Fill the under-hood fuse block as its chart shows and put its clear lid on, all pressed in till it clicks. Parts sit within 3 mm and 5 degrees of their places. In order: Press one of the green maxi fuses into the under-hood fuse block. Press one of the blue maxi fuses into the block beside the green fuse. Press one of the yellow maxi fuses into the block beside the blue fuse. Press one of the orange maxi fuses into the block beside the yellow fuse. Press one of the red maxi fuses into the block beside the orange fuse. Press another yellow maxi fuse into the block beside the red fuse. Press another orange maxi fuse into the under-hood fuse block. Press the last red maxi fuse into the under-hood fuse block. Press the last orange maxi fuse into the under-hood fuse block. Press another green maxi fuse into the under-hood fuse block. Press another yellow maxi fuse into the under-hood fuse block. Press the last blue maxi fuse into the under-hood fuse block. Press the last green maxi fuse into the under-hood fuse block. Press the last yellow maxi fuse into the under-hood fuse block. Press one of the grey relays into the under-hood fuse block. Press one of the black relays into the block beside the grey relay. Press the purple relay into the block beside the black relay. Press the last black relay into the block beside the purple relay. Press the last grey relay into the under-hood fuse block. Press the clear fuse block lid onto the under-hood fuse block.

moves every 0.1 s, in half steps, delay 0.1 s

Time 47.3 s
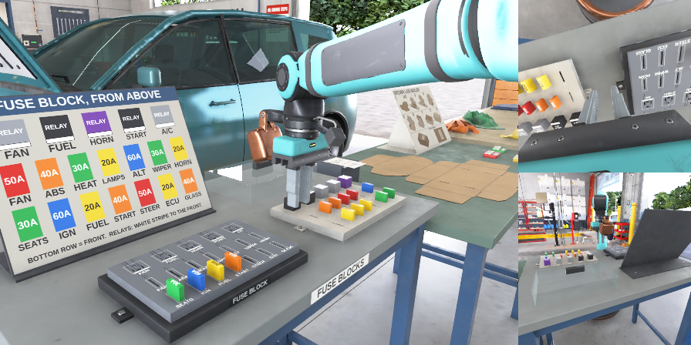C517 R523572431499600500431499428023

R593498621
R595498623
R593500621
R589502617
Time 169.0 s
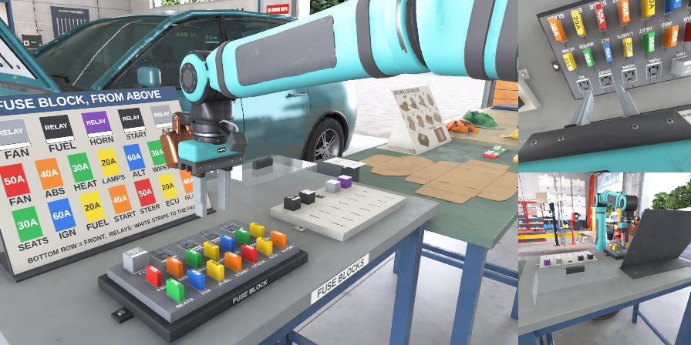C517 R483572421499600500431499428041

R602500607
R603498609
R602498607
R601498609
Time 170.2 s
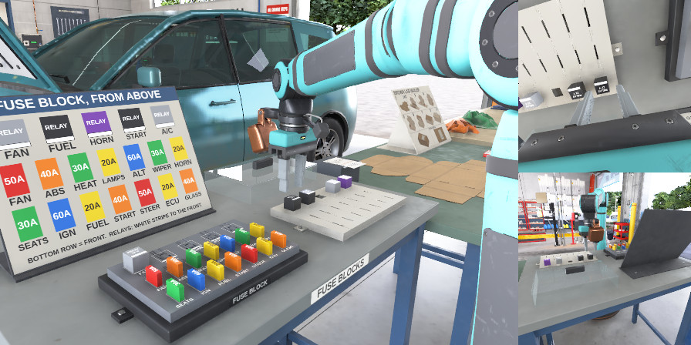C517 R521576462499600500431499428041

hold
R501500499
hold
hold
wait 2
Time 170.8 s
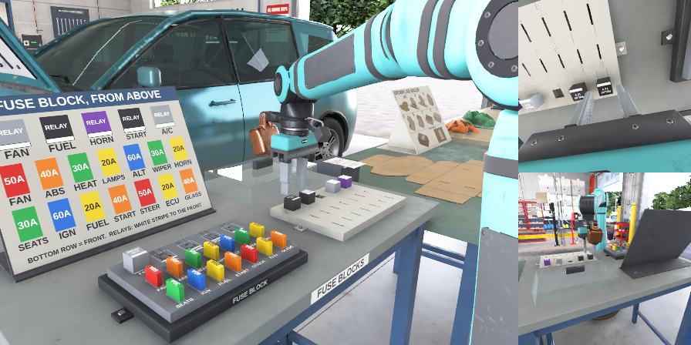C517 R522577463499600500431500428041

hold
R499496496
hold
hold
R500498497
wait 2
R500514497
R500530497
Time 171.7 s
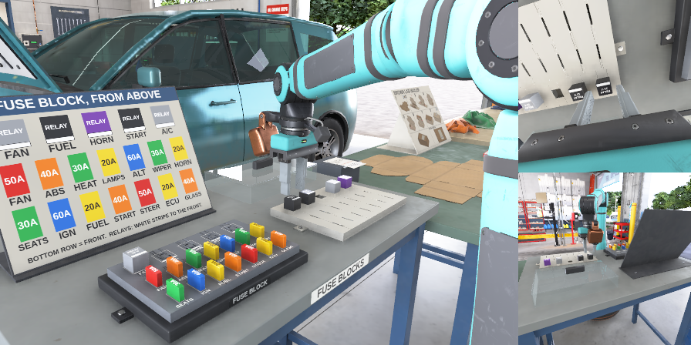C517 R521577463499600500431500428041

R500540497
R501538499
R500526497
R501516499
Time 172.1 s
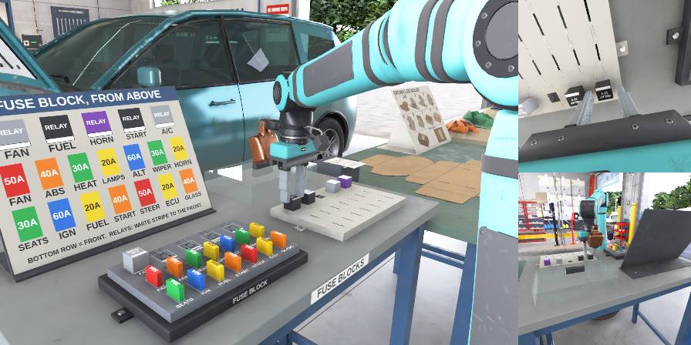C517 R521582463500600500431500428041

hold
hold
hold
R500498497500500500460
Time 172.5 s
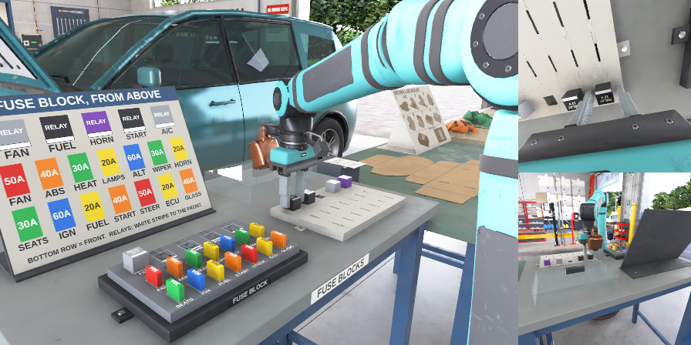C517 R522585463499600500431500428041

R500498497500500500460
R500498497500500500460
R500496497501500499490
R500496497501500499490
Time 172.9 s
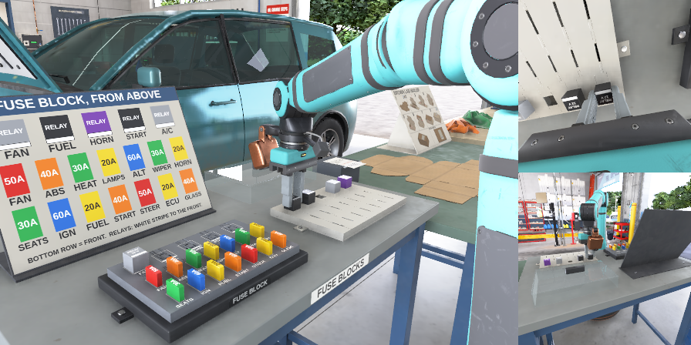C517 R521585463500600500431500428027

R500494497500500500490
R500486497
R500470497
R496446493
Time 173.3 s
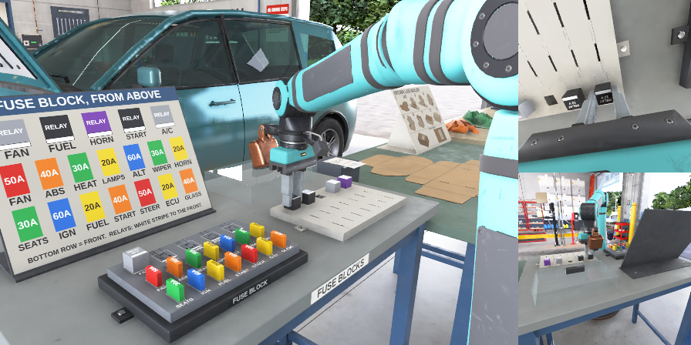C517 R521584463500600500431500428026

R489422483
R470414462
R444424435
R420446410
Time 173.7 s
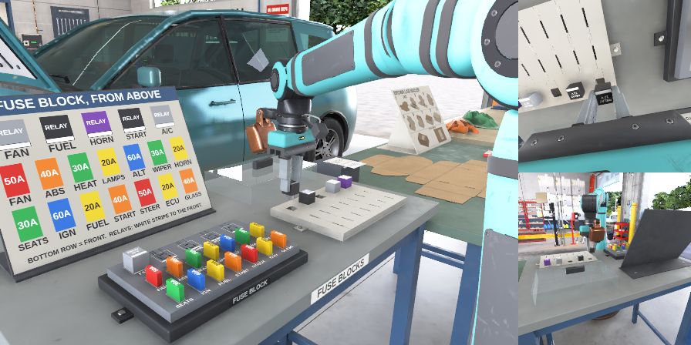C517 R519573460500600500431500428026

R405468392
R397484383500500500500
R394494380
R394496380
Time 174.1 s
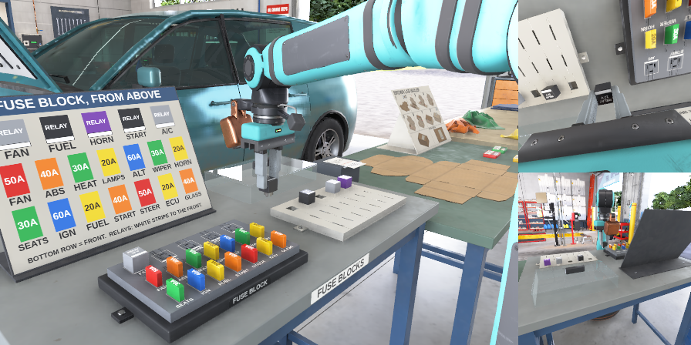C517 R505568444500600501431501428026

R394498380
R394498380
R393498378
R393500378
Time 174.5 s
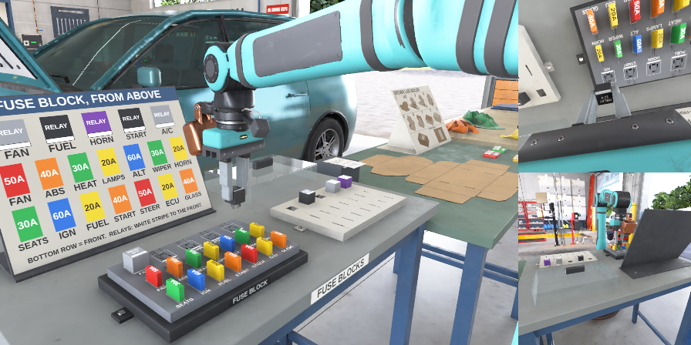C517 R489568427501600501431501428026

R393500378
R398504384
R408512394
R426524413
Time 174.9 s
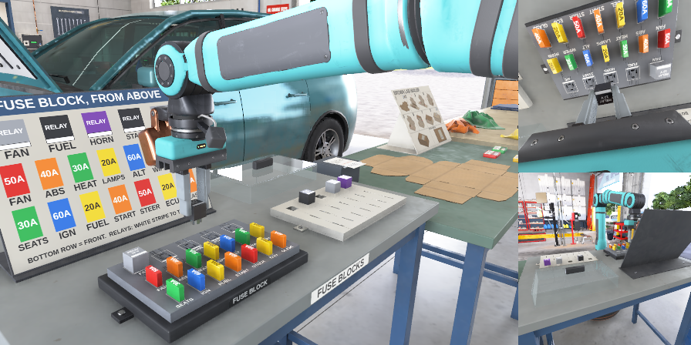C517 R473569409501600501431501428026

R445534436
R464538459
R481532477
R492522488
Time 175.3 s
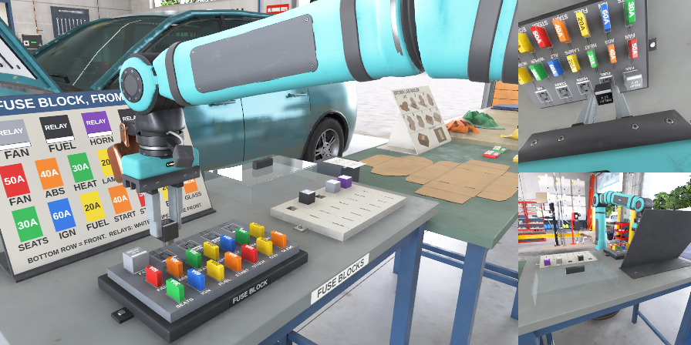C517 R464574399500600501431501428026

hold
hold
hold
hold
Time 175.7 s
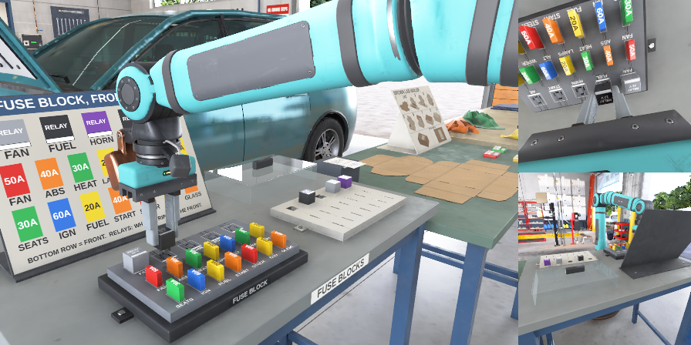C517 R463576398500600500431500428026

hold
hold
R503498500
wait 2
R501504501
R501510501
R501516501
R501518499
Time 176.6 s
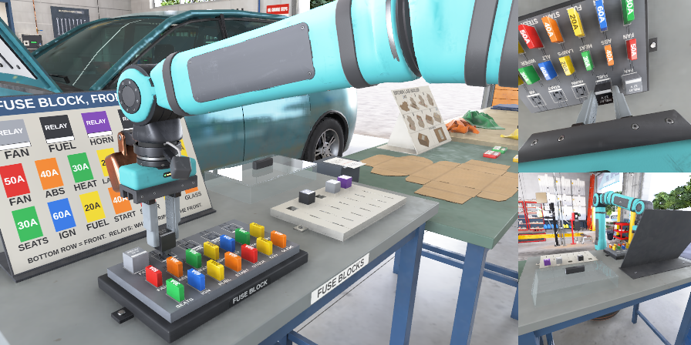C517 R463577399500600500431500428026

R501522499
R501528499
R501536499
R501540499
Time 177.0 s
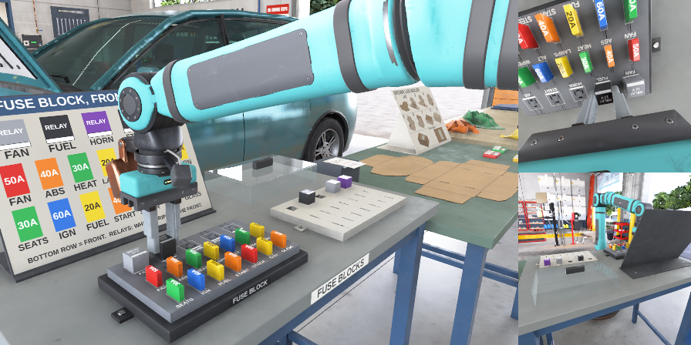C517 R463580399500600500431500428026

R501536499
R501528499
R501512499
R501496499
R501492499
hold
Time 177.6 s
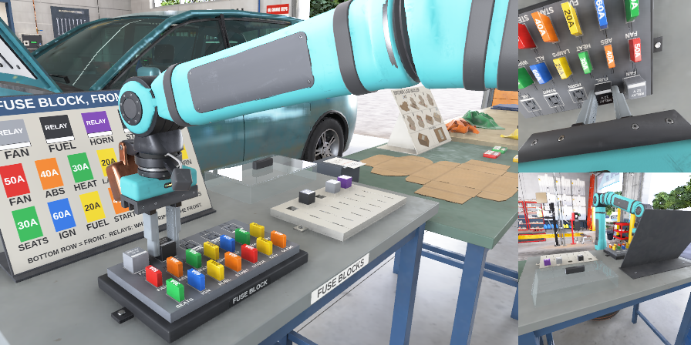C517 R463581399500600500431500428026

hold
hold
R501492499500500500515
hold
hold
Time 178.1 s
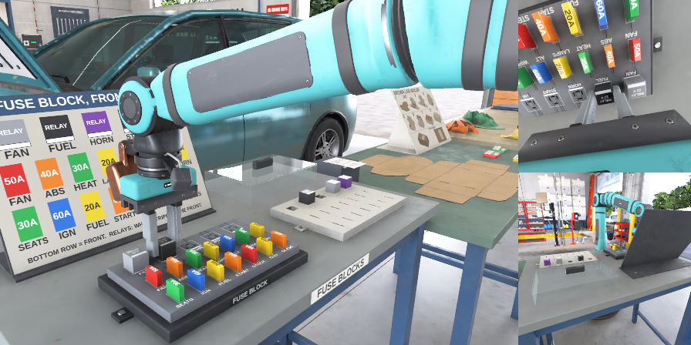C517 R463580399500600500431500428040

hold
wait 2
R503494500
R504480502
R510462507
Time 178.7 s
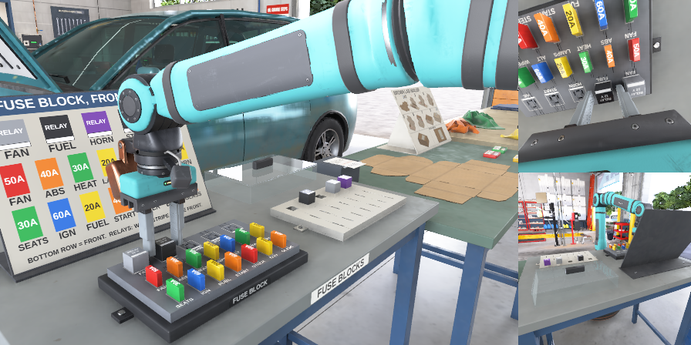C517 R463580399500600500431500428041

R528454526
R550454552
R574466578
R591480596
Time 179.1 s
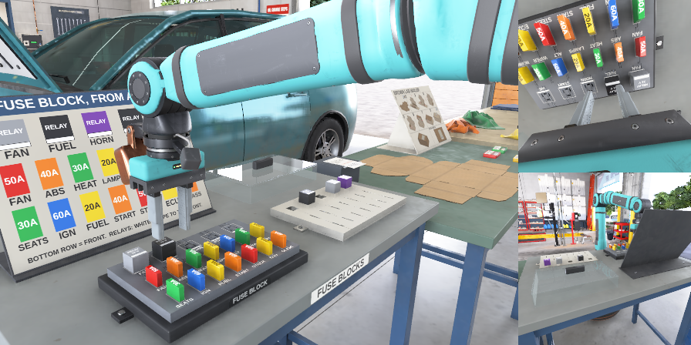C517 R467574403500600500431500428041

R601490606
R606494612
R608496613
R609498614
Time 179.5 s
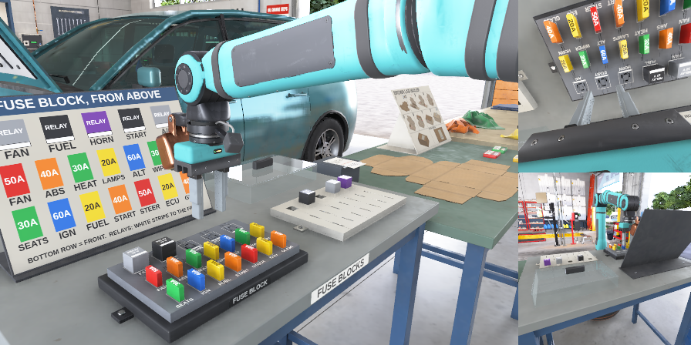C517 R482572419500600500431499428041

R609498614
R610498613
R609498612
R609498612
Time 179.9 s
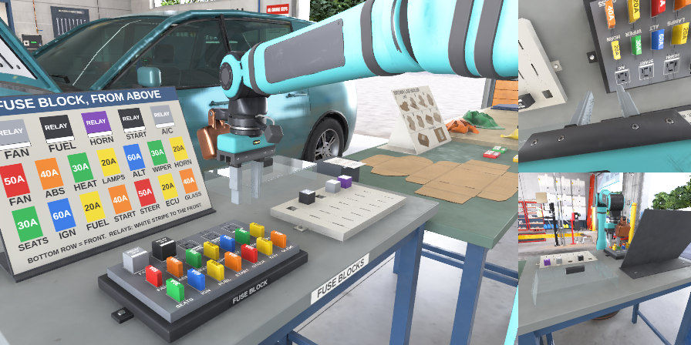C517 R498572437499600499431499428041

R608498613
R609498614
R609498614
R609498614
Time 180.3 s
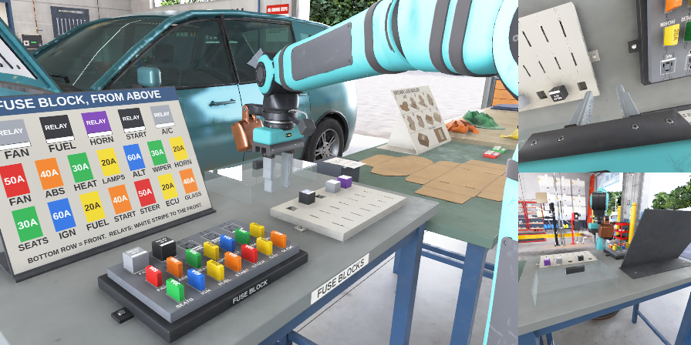C517 R514572454499600500431499428041

R608498613
R608498613
R609498612
R609498612
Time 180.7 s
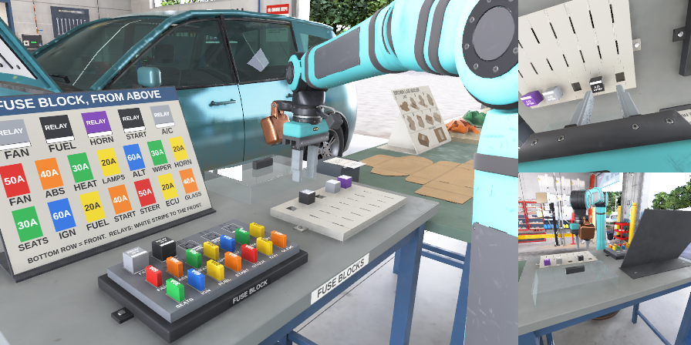C517 R530572471499600500431499428041

R608498613
R606500612
R601504606
R592508594
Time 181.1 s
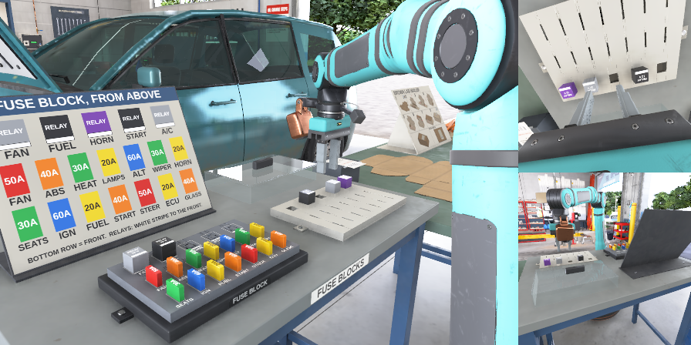C517 R547572489499600500431499428041

R575514575
R555520555
R536522535
R519520517
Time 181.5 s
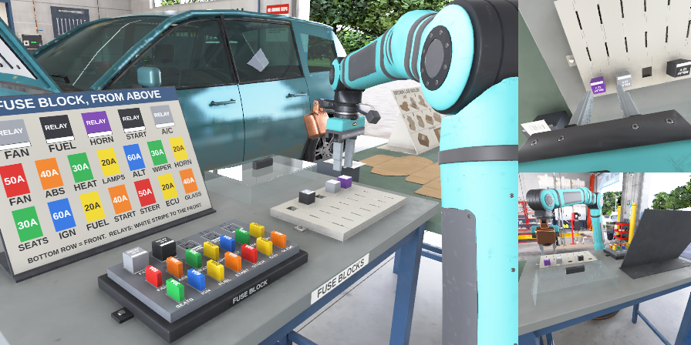C517 R558575501500600500431500428041

R510514507
hold
hold
hold
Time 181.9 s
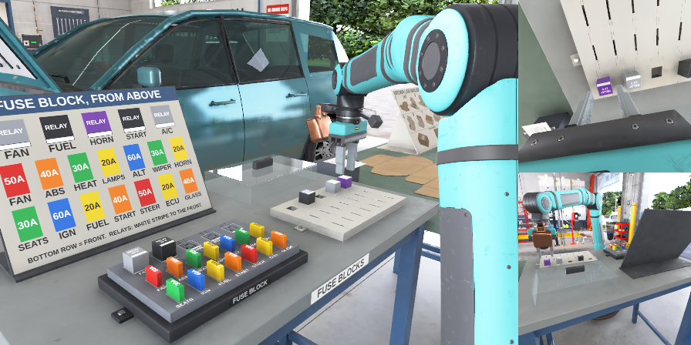C517 R560577503500600500431500428041

hold
hold
hold
R499496496
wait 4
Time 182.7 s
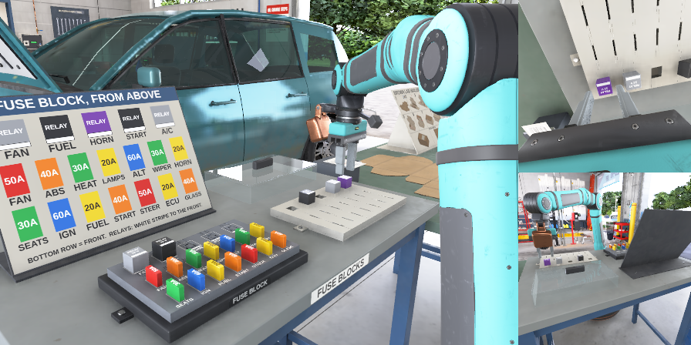C517 R559577502500600500431500428041

R500514497
R500530497
R500540497
R500538497
R501526499
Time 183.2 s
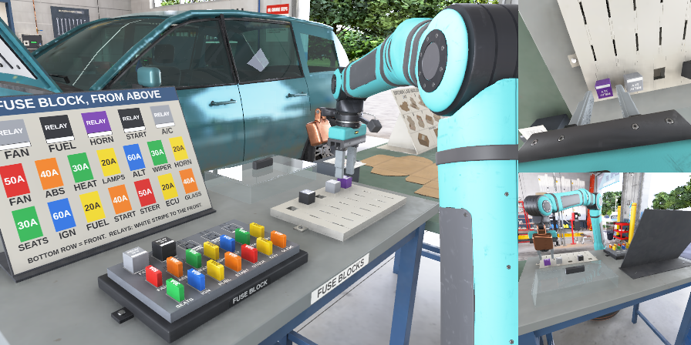C517 R559581502500600500431500428041

R503514497
hold
hold
R500498497
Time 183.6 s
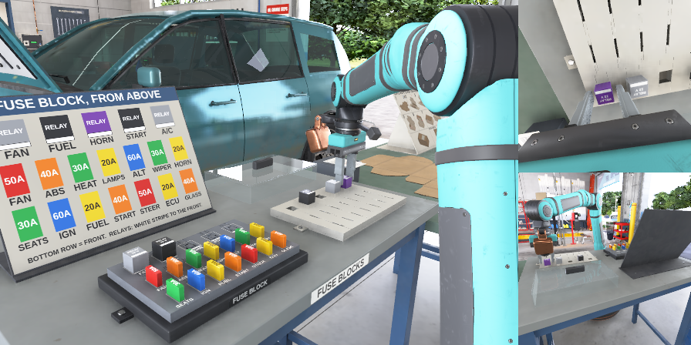C517 R560584502500600500431500428041

R500498497500500500460
R500498497500500500460
R500498497500500500467
hold
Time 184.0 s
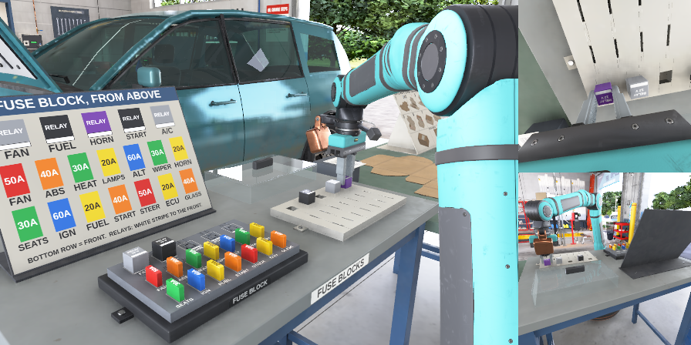C517 R560585502500600500431500428026

hold
R500496497
R500486497
R500470497
R497446494
R490424487
R471416467
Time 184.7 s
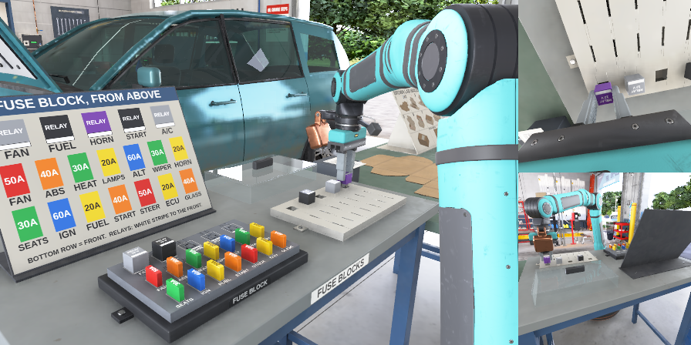C517 R559580502500600500431500428026

R448422439
R424442415
R408464397
R401482390
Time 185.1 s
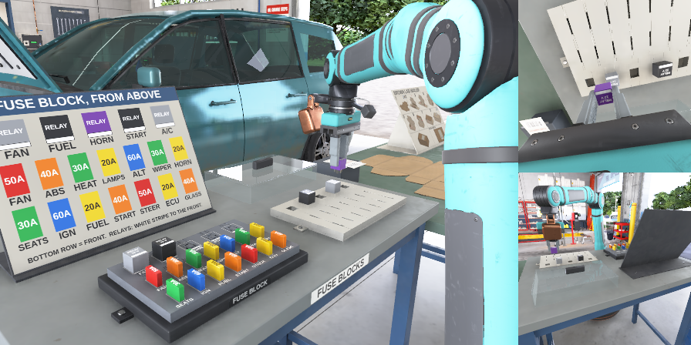C517 R551569494500600500431500427026

R398492387
R397496386
R398498384
R398498384
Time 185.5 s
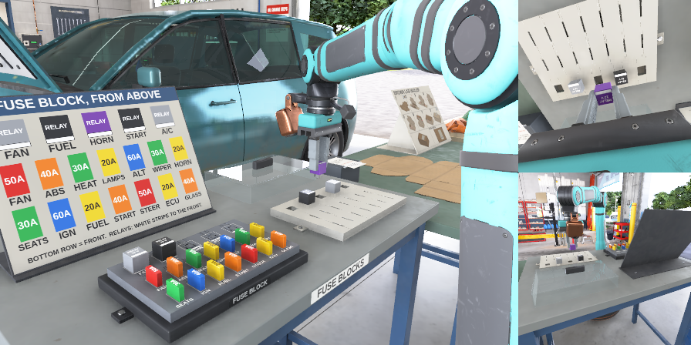C517 R536568477501600500431501428026

R398498384
R398496384
R397496386
R397496386
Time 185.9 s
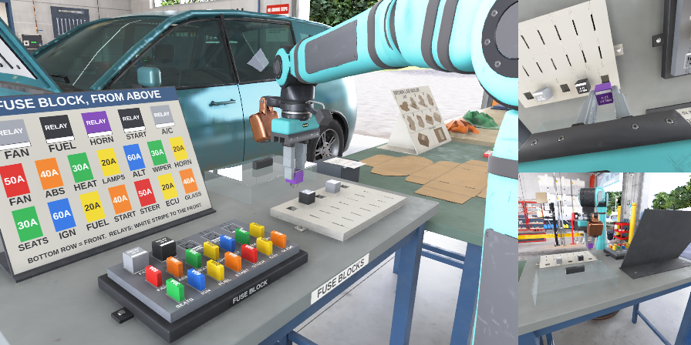C517 R520568460501600500431501428026

R397498386
R397498386
R398498384
R397498386
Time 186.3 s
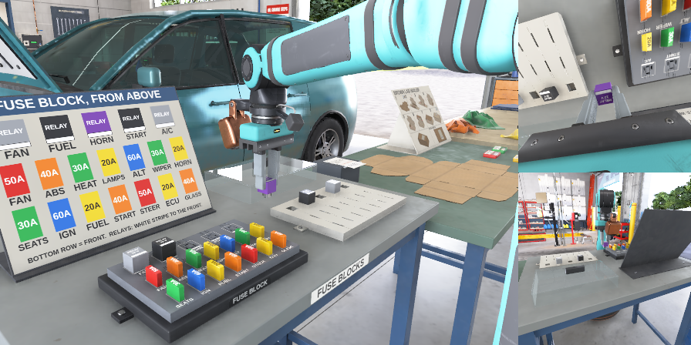C517 R504568443501600500431501428026

R397498386
R397498386
R397498386
R402502391
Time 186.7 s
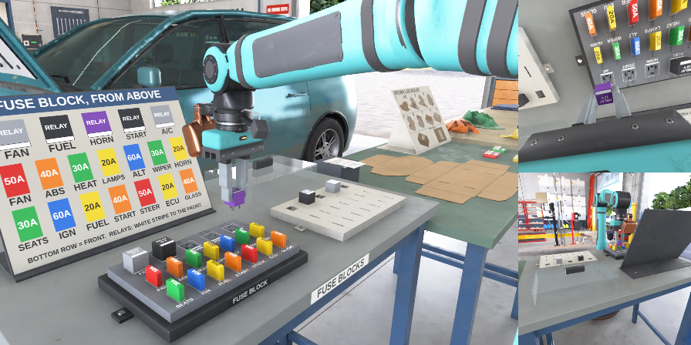C517 R489569426501600500431501428026

R411512400
R427524418
R446534441
R467534462
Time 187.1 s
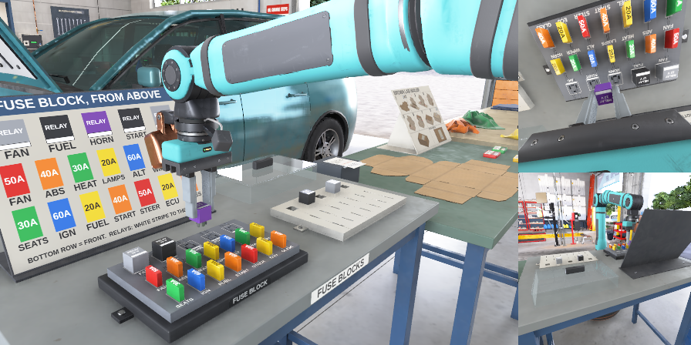C517 R475571411501600500431501428026

R482530481
R493520490
hold
R500504497
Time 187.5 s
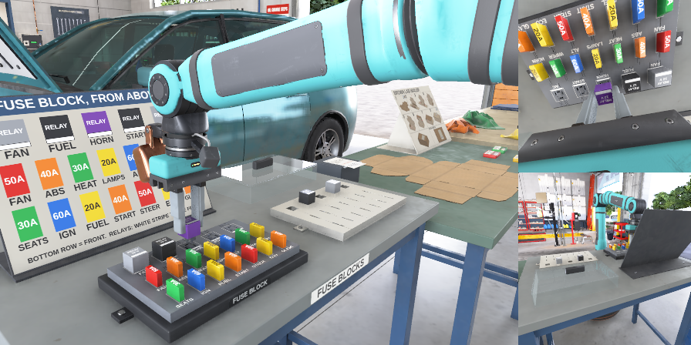C517 R472576408500600500431500428026

hold
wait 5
R503498500
hold
hold
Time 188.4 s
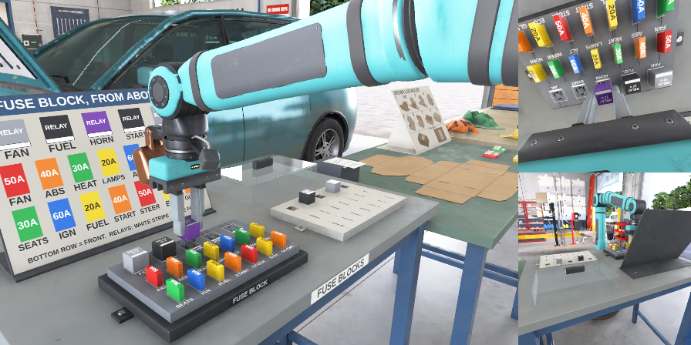C517 R472576408500600500431500428026

R503502500
R501508499
R501514499
R501518499
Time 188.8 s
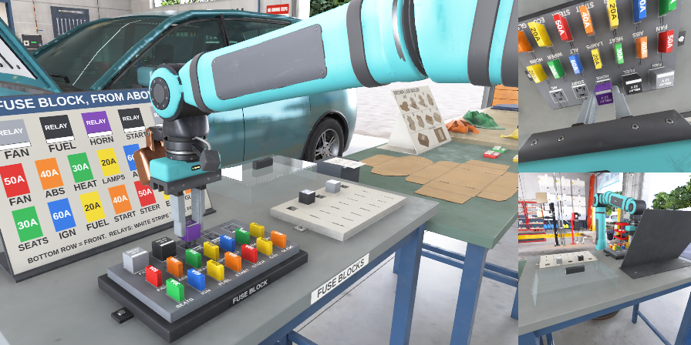C517 R472577408500600500431500428026

R501522499
R501528499
R501536499
R501540499
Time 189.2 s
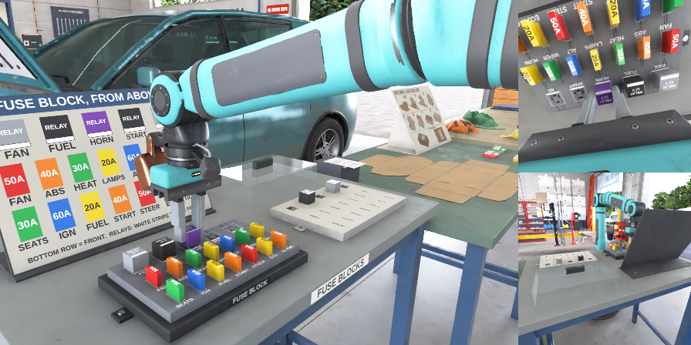C517 R472579408500600500431500428026

R501538499
R503528500
R503512500
R503496500
R501492499
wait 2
